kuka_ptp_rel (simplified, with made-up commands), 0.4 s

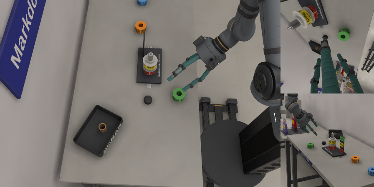R joints -20 99 51 138 71 50 -116, 442 -94 961, 63 31 -71, -64 -31 -71, 80. Torso joints 874. Camera 580 433 1902, 1 -44 -90, -100 -5 2

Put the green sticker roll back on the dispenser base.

PTP_REL {A1 -6.29, A2 7.28, A3 12.30, A4 -8.36, A5 1.87, A6 -0.20, A7 -5.90}
SET_torso({t1 1.5})
